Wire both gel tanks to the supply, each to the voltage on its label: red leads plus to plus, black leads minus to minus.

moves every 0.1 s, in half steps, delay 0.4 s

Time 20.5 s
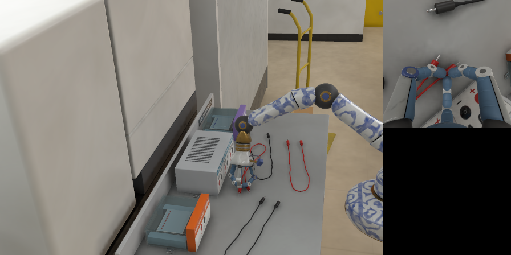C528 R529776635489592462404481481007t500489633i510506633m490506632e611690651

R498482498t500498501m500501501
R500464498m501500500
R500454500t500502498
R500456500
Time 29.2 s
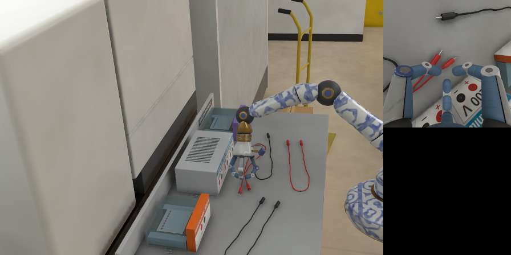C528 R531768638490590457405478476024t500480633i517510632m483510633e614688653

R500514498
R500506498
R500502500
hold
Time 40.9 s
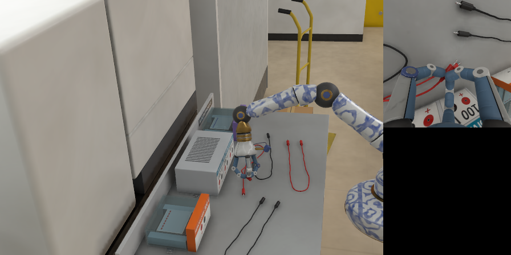C528 R536767637504592460418480446003t500488633i504502626m494510633e612689652

R524500494i501501501m503493496
R508500499t500504497
Ri501501502m502493497
Ri501501502
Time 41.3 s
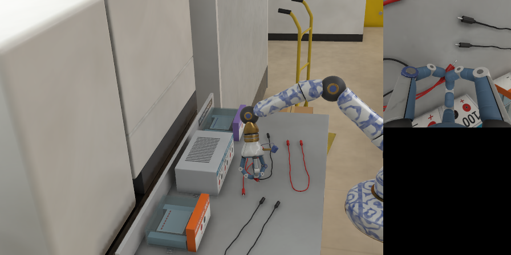C528 R545767635503592460418480446003t500488633i504502626m494510633e618682652

Rm502493496
B496506499
B491514498
B487520498
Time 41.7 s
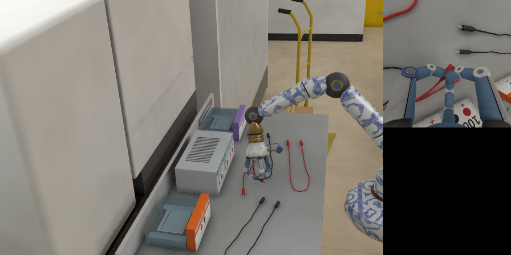C528 R548767634504592460418480446004t500488633i505502626m493510633e621680652

B487519498
B492512499
hold
hold
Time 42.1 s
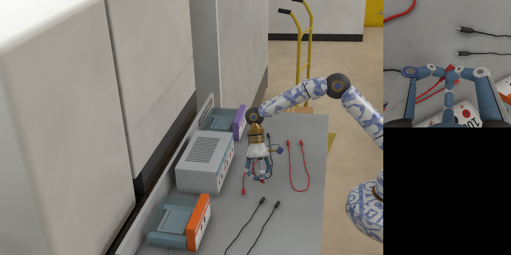C528 R549767631504591460418480447004t500487633i505502627m493510633e622680649

hold
hold
hold
hold
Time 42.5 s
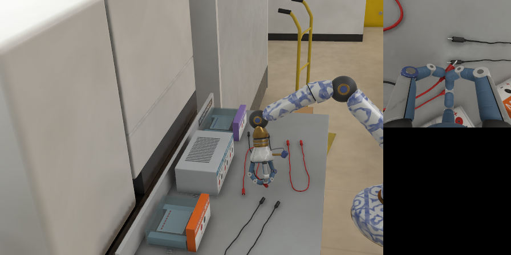C528 R551767625504592460418480447004t500487633i505502627m493510633e624680643

R499496510500510498500
R497494520502522496500
R496492530500534496500
R496488536498544494500
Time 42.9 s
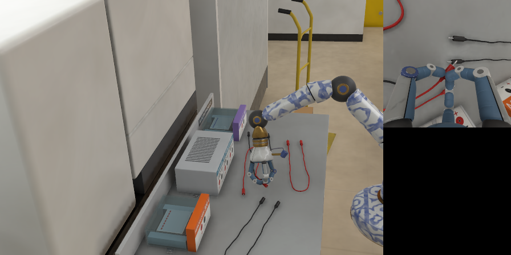C528 R551767625504592460418480447004t500487633i505502627m493510633e624680643

R495486542494550494500
R493488544490552495500i500501500m504492495
R493490548488554497500t500505497i499500500m505492495
R495490548490554495500t500506497m506491494
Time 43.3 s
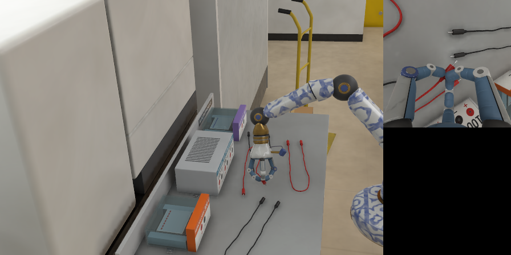C528 R550766630498592460408483464004t500487633i505502627m493510633e625679643

R495494548492554495500t500506496i498500499
R493498546492554497500
R495500548490554499500i499500500
R495502548490554499500
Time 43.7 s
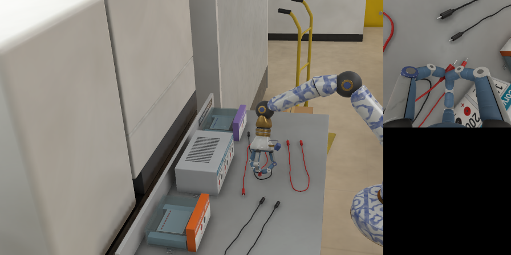C528 R548763640484589457401485505004t500487633i505502627m493510633e629677646

R495506548492556499500m504492494
R495510546492556501500t500505497
R497512548492554501500i500501501
R497512548492554501500
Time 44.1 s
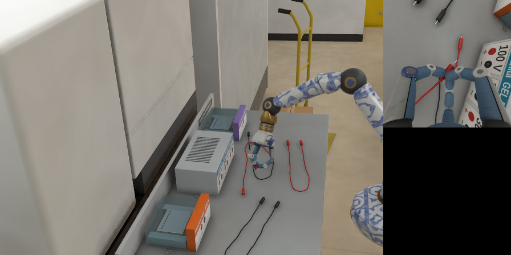C528 R547762650471587460410489541003t500487633i504502626m493510633e634674647

R495512546492554503500
R495512546492554505500
R497512548494554506500
R495514546494554506500
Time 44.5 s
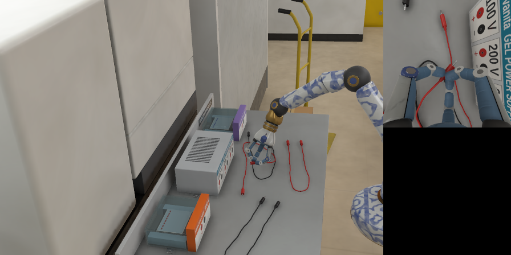C528 R545765662454584472439493579003t500487633i504502626m493510633e637673647

R485514541494548506500
R477512539496542504500
R468510530500526504500
R465506518500512502500
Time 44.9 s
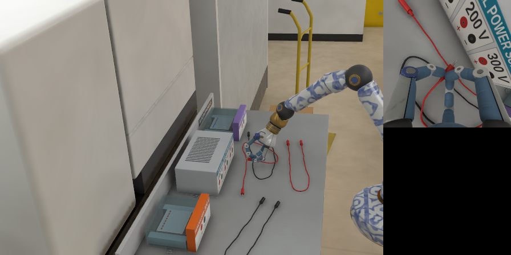C528 R544768673442581488477497597003t500487633i504502626m493510633e639671647

R477504509
R492500501t500504498i501502502m502492496
R500498500502500502500
hold
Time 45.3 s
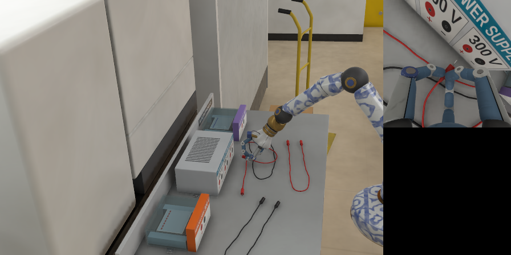C528 R538770681438579502502500600004t500487633i504502626m493510633e635673646

Rt500504497
R498500500
R492494501500498500500
R486488503500496500500
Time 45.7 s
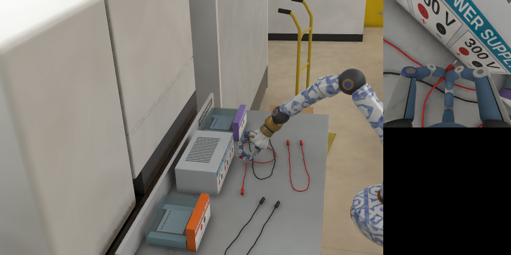C528 R536770682438579503504500600004t500487634i505503627m493510633e633675646

R482488503t500505497i499500500m504493496
R482492503
R486496501
R490498501m504493495
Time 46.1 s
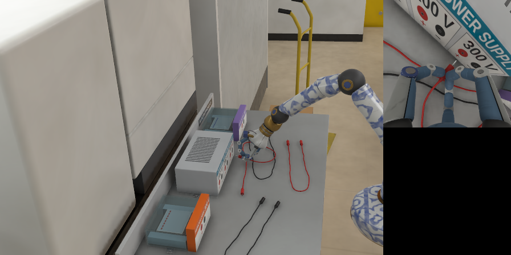C528 R535770682438579502502500600005t500487634i505503627m492509633e632675646

R494500502
R496502504
R498504504
R498504504
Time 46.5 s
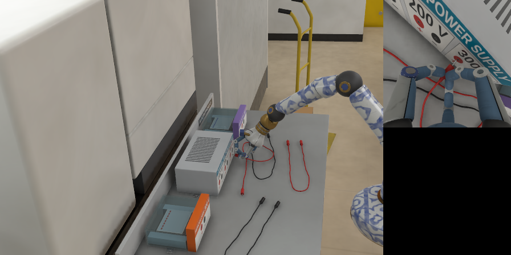C528 R532768682438579501502499600004t500487634i505503627m492509633e630676646

R496504502
R496504502
R498502502502500502500
R500498502502500504500
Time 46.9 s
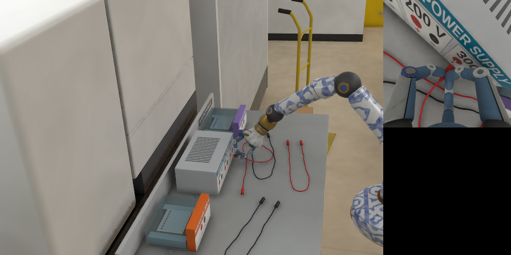C528 R531769683438579501502499600004t500487634i505503627m492509633e629677646

hold
hold
Rt500504497i500501500m503494496
hold
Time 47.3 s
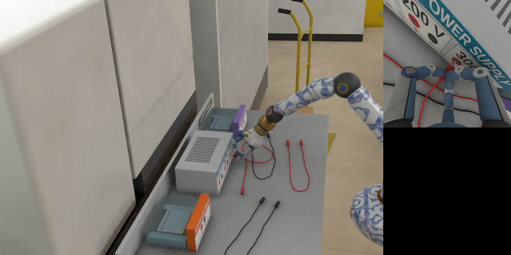C528 R530770684437578502502499600004t500487634i504503627m492509633e629678647

hold
R498498498500502502500t500506496i499499499m506493494
R498494498500502504500t500509495i496497497m510490491
R498494500500500504500t500510493i494496495m512489489
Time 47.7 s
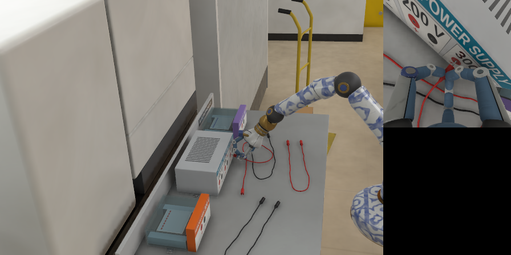C528 R530769684437577502502499600004t500487634i504503627m492509633e629678647

R498498502502500504500t500511493i494497496
R498500502502502506500i496498499m510488490
R498498500501502508500m509487490
R496498502503502512500
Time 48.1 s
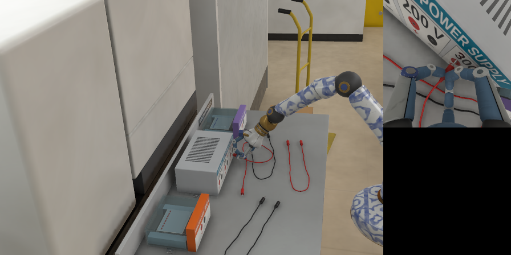C528 R530769683435576503503499600003t500488633i503502626m494510632e630678647

R496498502503502514500
R496498502503502514500t501511493m509486490
R496498502503502512500
R496498504501502508500
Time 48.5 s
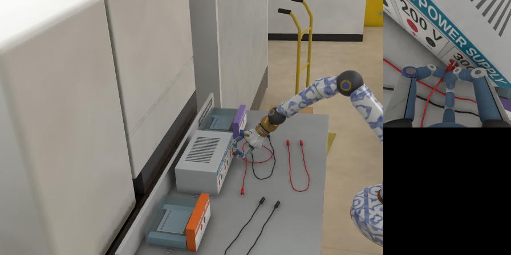C528 R529768684431573504504497600000t500488633i501501624m496511632e632678650

Rm508485489
Rt500512492m508486489
hold
R500500500
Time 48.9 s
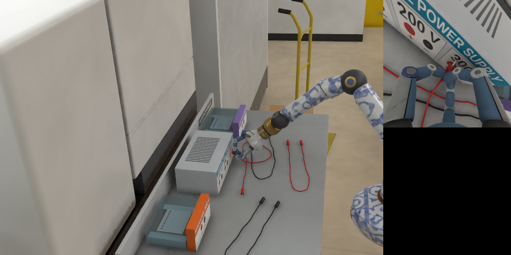C528 R528768684425566507506495600000t500488633i501500624m497511632e638680658

hold
hold
hold
R502500498i499499501m510490490
Rt500507495i503502503m505493493
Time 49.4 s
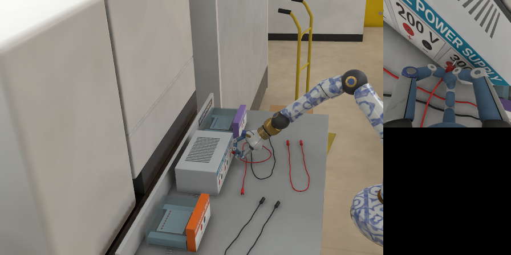C528 R528768684424565507506495600000t500489633i500500624m497511632e639681660

Rt500499498i510505507m497497498
Rt500494500i514508508m490500500
R502500500
R506500498502498500500m491498501
R518504493508488507500i504502502
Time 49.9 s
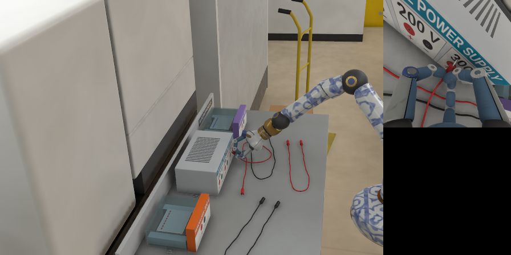C528 R528768684425565508506495600000t500489633i500501624m498512632e640681660

R527504492513480513500
R520496499511486513500m499499500
hold
R498500498500498500500
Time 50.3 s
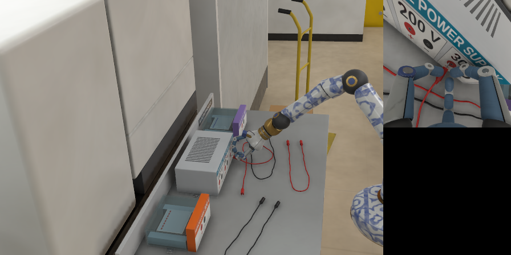C528 R529768684424565507505495600016t500484633i513508632m488511632e640681660

hold
hold
R502500500t500497500i502501500m498501500
R504498500i503502500
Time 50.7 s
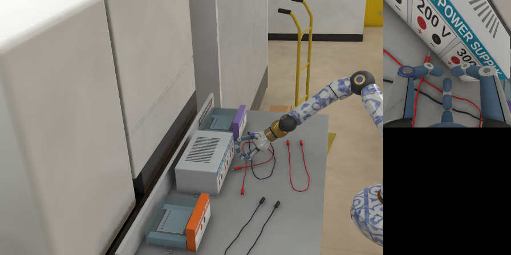C528 R532768683420559505496488599018t500483633i515508633m485509633e651688671

R510492499500500498500m498501500
R520484493498498494500
R535474486499494484500
R547464481502490474500
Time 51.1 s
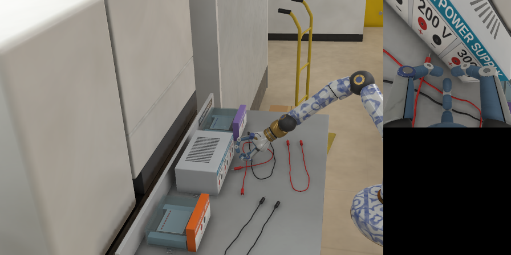C528 R532768682420560504496488599019t500483633i515509633m485509633e650687671

R542462475506480466500
R528468470508470464500
R508484464510458473500
R493500459509448485500
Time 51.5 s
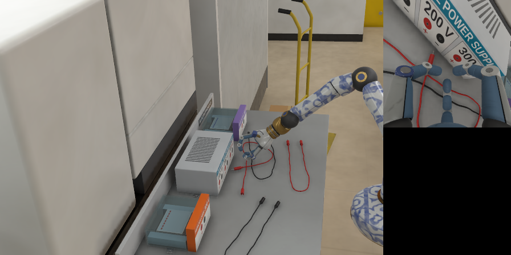C528 R537765681423564502493489599024t500480633i518510633m483510633e650679663

R485506459508444493500
R483504457508442495500
R483502457508442497500
R483502457508442499500
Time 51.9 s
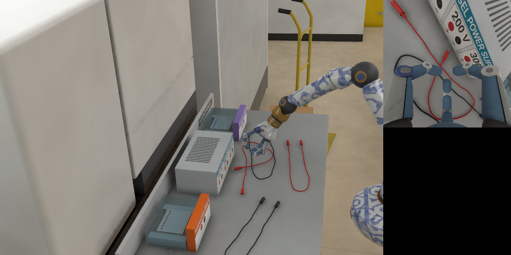C528 R543759674440580491469487594024t500480633i518510633m483510633e642669645

R485502459508442499500
R485500459508444499500
R483502457508444501500
R483506457508444503500
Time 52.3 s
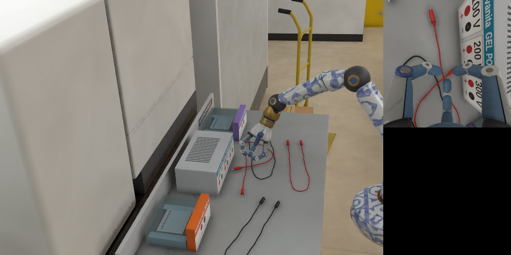C528 R540760664452583473431484571024t500480633i518510633m483510633e637674649

R483510455508444503500
R481516453508444503500
R479524453506448502500
R481530457506456504500
